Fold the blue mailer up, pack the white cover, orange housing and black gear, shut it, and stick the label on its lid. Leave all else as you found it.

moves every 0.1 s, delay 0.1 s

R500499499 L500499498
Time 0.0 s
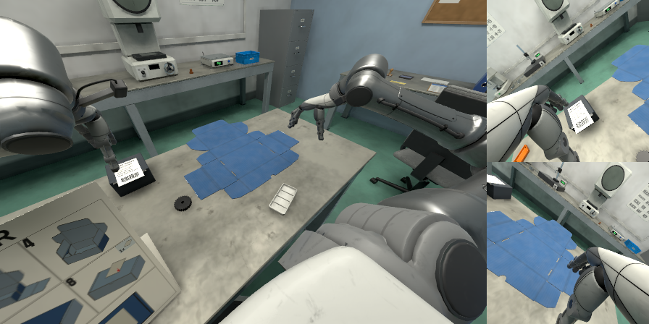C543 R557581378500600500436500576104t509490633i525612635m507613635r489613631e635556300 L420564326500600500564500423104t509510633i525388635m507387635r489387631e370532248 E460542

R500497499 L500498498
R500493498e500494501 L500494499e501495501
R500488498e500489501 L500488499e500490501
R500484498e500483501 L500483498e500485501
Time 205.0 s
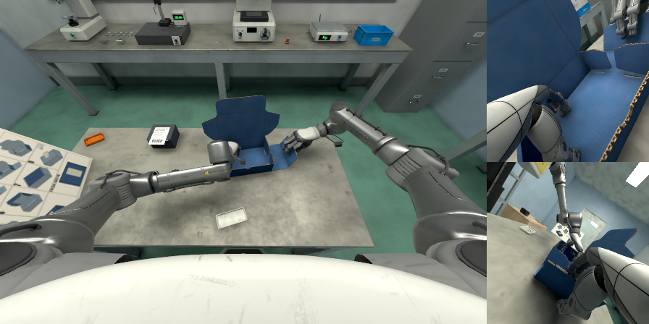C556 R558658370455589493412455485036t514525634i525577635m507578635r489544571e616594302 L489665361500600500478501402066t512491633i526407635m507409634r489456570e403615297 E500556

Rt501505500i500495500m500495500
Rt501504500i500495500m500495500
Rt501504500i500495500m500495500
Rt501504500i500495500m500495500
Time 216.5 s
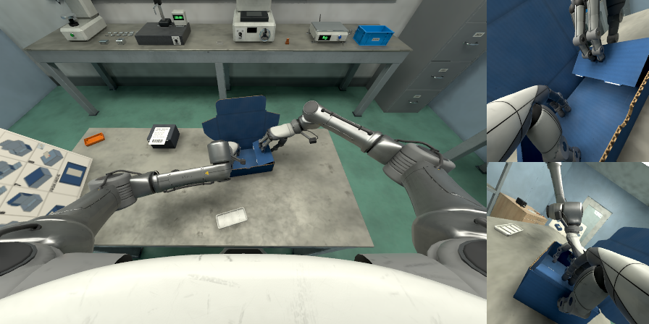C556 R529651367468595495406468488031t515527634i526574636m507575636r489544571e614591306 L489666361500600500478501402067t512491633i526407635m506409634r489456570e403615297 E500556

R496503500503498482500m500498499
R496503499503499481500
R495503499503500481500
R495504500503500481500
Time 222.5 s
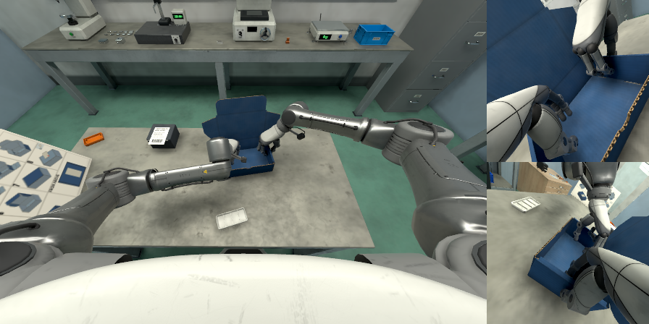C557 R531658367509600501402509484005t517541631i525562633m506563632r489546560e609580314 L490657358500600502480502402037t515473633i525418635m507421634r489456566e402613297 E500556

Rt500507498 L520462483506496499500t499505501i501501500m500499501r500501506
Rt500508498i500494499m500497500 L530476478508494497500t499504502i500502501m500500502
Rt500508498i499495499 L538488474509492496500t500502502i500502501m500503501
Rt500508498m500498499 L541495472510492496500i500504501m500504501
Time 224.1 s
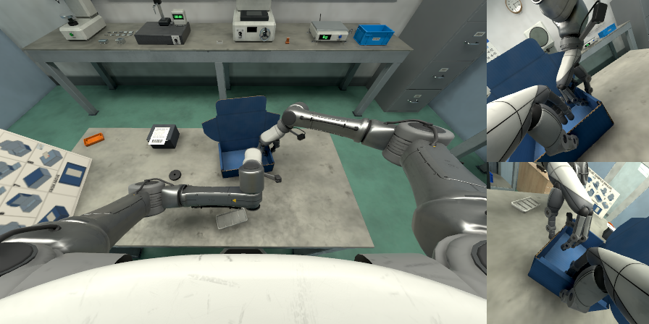C557 R531658367508600502402508484005t517541632i525562635m507562633r489546560e609581314 L514651346507596526498526403028t515473635i525429636m507428636r489456571e424624295 E500556

L499500500t501496499
Lt501495499
Lt501494499
hold
Lt501493499
L500498495
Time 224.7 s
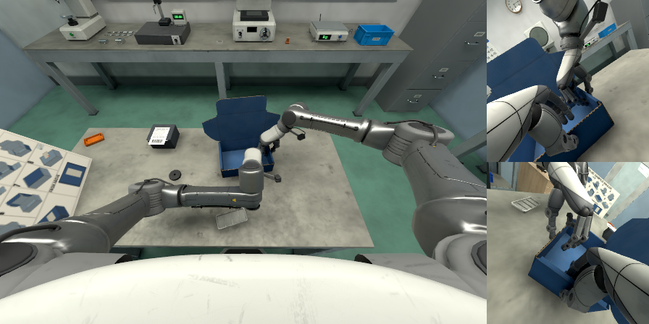C557 R531658367508600502402508484005t517541632i525562635m507562633r489546560e609581314 L514652346507596526498526403028t515473635i525429636m507428636r489456571e424624295 E500556

L502495491501499500500t501493499
L508492492505494501500
L513490496509490502500t500500499
L518489498510488503500t499503501e537502503
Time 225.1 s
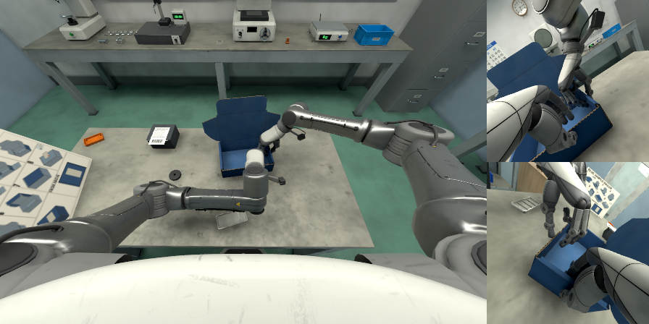C557 R531658367508600502402508484005t517541632i525562635m507562633r489546560e610581314 L517649344504595531504531405022t516466634i525429636m507428636r489456571e428625294 E500556

L521490499509489503500t499504501
L525493501506493501500
L527498503
L521504504
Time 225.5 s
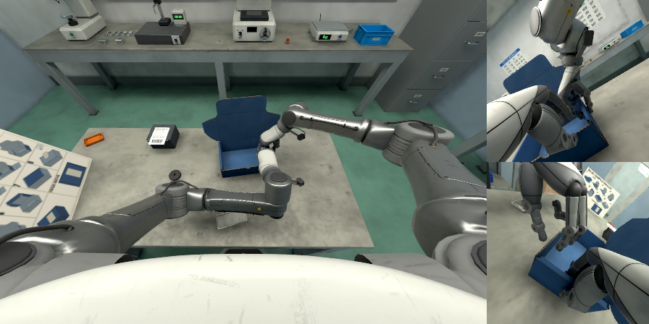C557 R530658367508600502402508484005t517541632i525562635m507562633r489546560e609581314 L526646345497591541515541410025t515470634i525429636m507428636r489456571e443626295 E500556

L512508503500500500500
L504506504
L500502506e499496506
L498501507
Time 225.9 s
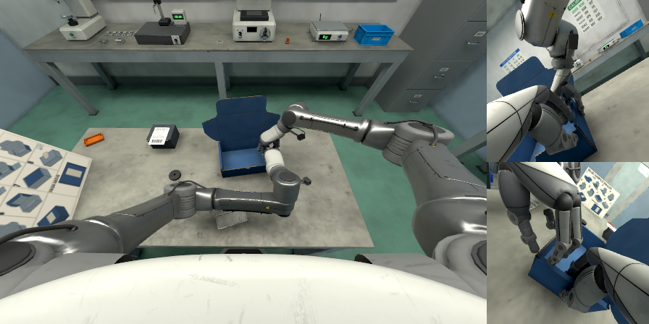C557 R530658367508600502402508484005t517541632i525562635m507562633r489546560e609581314 L531648347497591541515541410025t515470634i525429636m507428636r489456571e450626294 E500556

L498501506
L498502504
L497503504t501496499
L497506503t501494499
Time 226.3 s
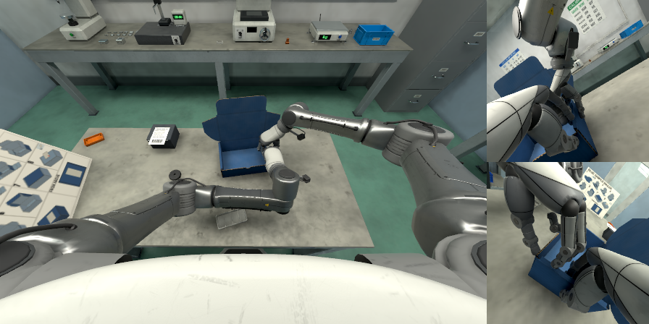C557 R530658367508600502402508484005t517541632i525562635m507562633r489546560e609581314 L531648349497591541515541410030t514474635i525429635m507428636r489456571e449625296 E500556

L498509502i501499500
L498512502t501493499i501498500
Rm499496498 L498514502
L498515503t501495499
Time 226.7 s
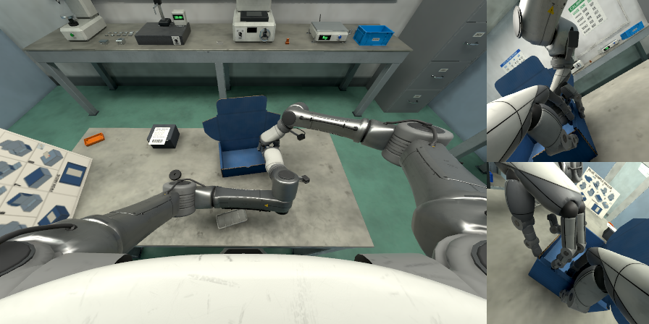C556 R531658367508600502402508484005t517541632i525562635m507562633r489546560e609581315 L531649350498590543515542411026t515471634i526429634m507428636r489456571e449625297 E500556

L498514503i500499501
Li500500502
L497514504
Lt500498500
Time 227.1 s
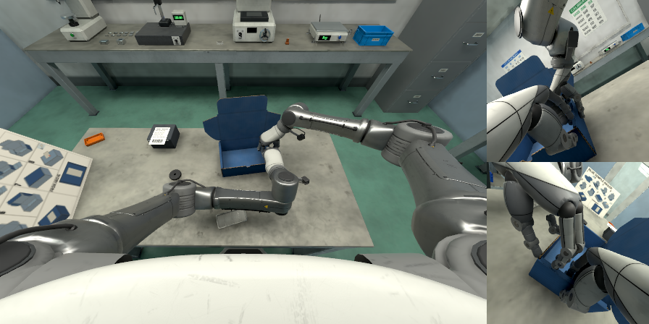C556 R531659368508600502402508484005t517540633i525562635m506562633r489546560e609581315 L531650350498590544515543411025t515469634i525427635m507428636r489456571e449625296 E500556

hold
Lt500499500i501501502
hold
hold
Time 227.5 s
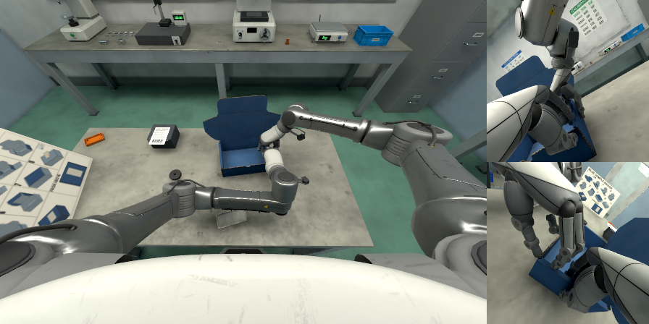C556 R531659368508600502402509484006t517540633i525562635m506562633r489546560e609581315 L531650350498590544515544411025t515469634i525428636m507428636r489456571e449625297 E500556

L497514504
Rt503513496i499492498m500494498r500500501 Lt500499500
Rt504526489i498485494m500488494r500500502 Le502510486
Rt506537480i496480490m500483490r500500501 Li501500500e506519471
Rt506538479i496480490 Lt500499500e510522464
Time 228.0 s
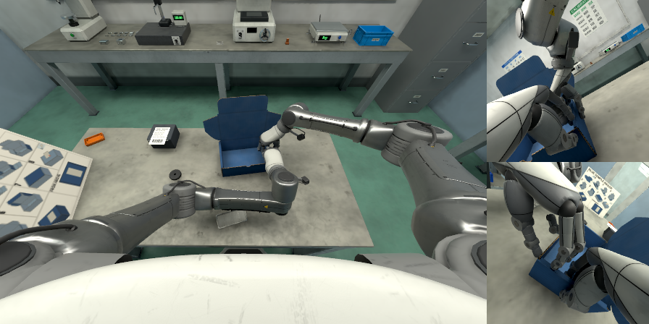C556 R531659368508600502402508484005t517540633i526561635m506561633r489546561e609581315 L531649350498590544515544411025t515470634i526429636m507428636r489456571e450627294 E500556

Rt506539479i497479491m498483491r500500499 Le512521462
Rt505530486i500484494m497487494 L497513503e513517465
Rt501511496i498495498m498495498 L498507501e507507484
Rt500500499i499500500m499500500r500500501 L499500498i500500501e501498503
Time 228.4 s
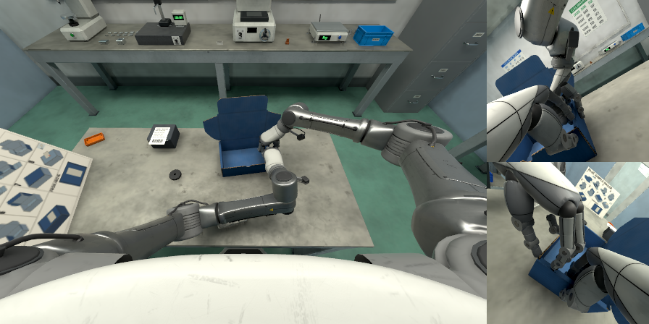C556 R531659368508600502402508484004t517541633i524560635m509560633r489546561e609581315 L531649350498590544515543411026t515470634i526429635m507428636r489456571e454635279 E500556

Rt500499500i499501500m500501500 L499493496e502498503
L500487493t500500499e505500498
Rt500500499i499501499m500501499e498487506 L500488493t500501500i500500499e504500498
Rt500498499i499503499m501503499e497474512
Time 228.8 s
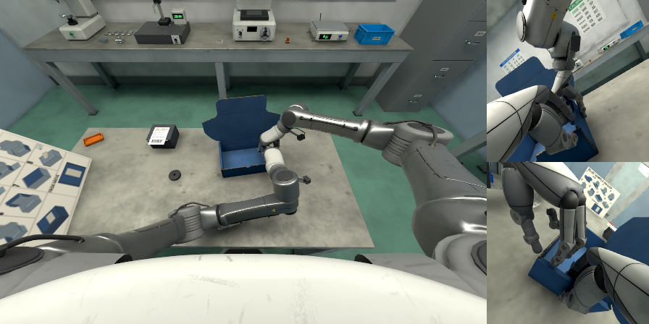C557 R530659366508600501402508484008t517538633i523562635m508562633r489546561e609581313 L531647347497591541515541410025t515469634i526429636m507428636r489456571e455635277 E500556

Rt499493500i499509499m501509500r500499503e495469514
Rt498487501i500514500m500513502r500499505e492471514
Rt498486502i502514501m499514503r500499506e491472513 L498499499
R499489499t498487501i502513501m499513502r500499505 L488489495
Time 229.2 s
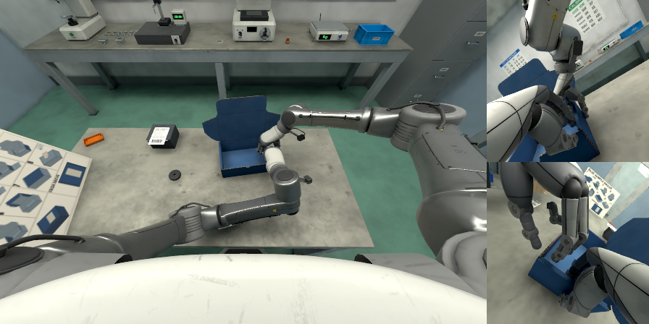C557 R530659366508600501402508484022t516532633i523570634m509571633r489545564e608569319 L531646347497591541515541410026t515470634i526428635m507428636r489456571e456635278 E500556

R499476499t498489500i502511501m499512501r500500502 L472476490499501500500
R499468499t498489500i501511500m499512500r500498503 L458475489497502500500
R499467498t498488500i501511500m499511500r500499503 L450485491494503501500e462504497
R498467499t498488500i501511500m499511500 L446492493493503501500e457502496
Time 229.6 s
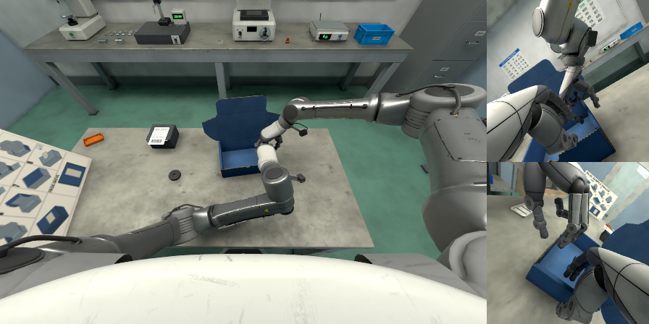C557 R530651366508600502402508484054t513516634i525586635m507587635r489545569e608559320 L520638343498592539514539409026t515470634i526428635m507428636r489456571e448637276 E500556

R498468499i500509500r500500501 L446494494493503501500e456501494
R496477489499505500500i500505500 L446494494493503501500e457500492
R493489475500512501500 L446493494493503501500e457498491
R490496466501516502500t500499500 L446493493493503501500e456496490
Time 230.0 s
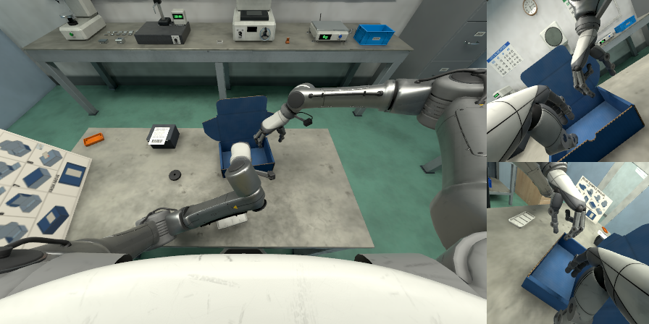C557 R530638365508600501401508487076t511505634i525598635m507597635r489544571e612551319 L498636341499596530508529405026t515470634i526428635m507428636r489456571e429638273 E500556

R488498463501517503500 L446493493494503501500e456493489
R488498463500517503500 L447493495494503500500e456491489
R488498462500517503500 L448493497493503500500e456488490
R488499462500517503500 L448493501493503501500
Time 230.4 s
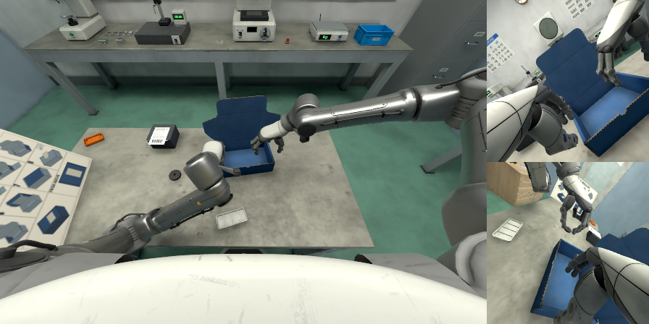C557 R525637350505600500401505512078t511504634i526598635m506598635r489544571e619548314 L475633338500598520503520402026t515470634i526428635m507428636r489456571e410635268 E500556

R488499463500518503500 L448493505493503501500
R487500465500518502500 L447493504493503501500
R486500466501517501500e501538490 L446493500494503501500e455476484
R483502467501517501500e494539494 L453494496495503501500
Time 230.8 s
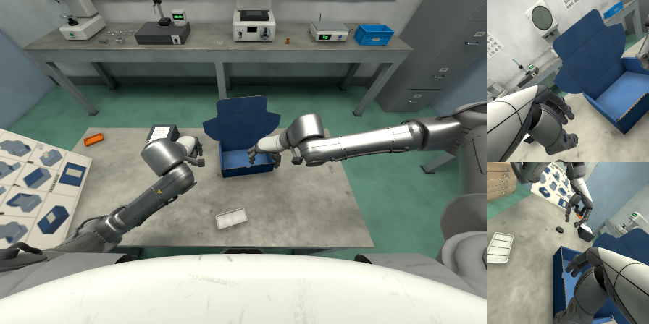C557 R520636335502600499407502537078t511504634i526598635m507598635r489544571e626563306 L452630339500600509498509400026t515470634i526428635m507428636r489456571e391628263 E500556

R481503468501518501500e487544496 L464496494496502500500
R480504470500518501500e480546499 L471496493497502500500
R479505470500517500500e473546502 L473496492497502501500
R481505475501515500500e471540502 L482498493
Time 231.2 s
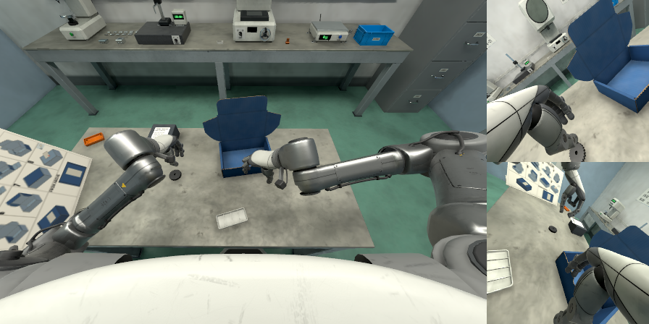C557 R513637321500600500420501560078t511504634i526598635m506598635r489544571e621581304 L436628337500600503494503400026t515470634i526428635m507428636r489456571e377619256 E500556

R484503480501511499500e473515513 L492499496499500500500
R486503483500509499500e470469539 L499499499
R487503484500508500500e456428560
R488503484499509500500e436410563
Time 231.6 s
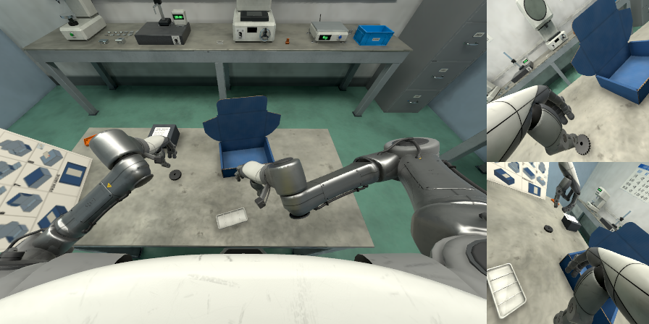C556 R505638312500600500433500574078t511504634i526598635m507598635r489544571e609586312 L430628336500600501493501400026t515470634i526428635m507428636r489456571e374617253 E500556

R487503482499511499500e413410555
R487502481499511499500e393415538
R486502479499511499500e377418518
R485502479499513498500e364425494
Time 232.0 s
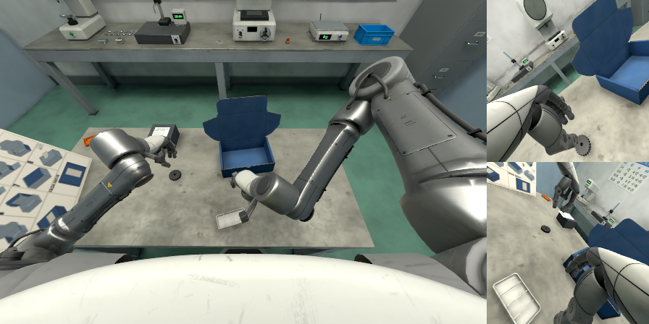C557 R499640304499600500445499583078t511504634i526598635m506598635r489544571e574551334 L431628335500600500493500400026t515470634i526428635m507428636r489456571e374617252 E500556

R485503479500514498500e360434469 L502498499501500500500e511510501
R484504480500514498500e382454456 L504494500503501501500e550542499
R485505478500514498500e436493473 L504496493501500501500e594568495
R490503482500510498500e480513493 L504502488498499500500e593554494
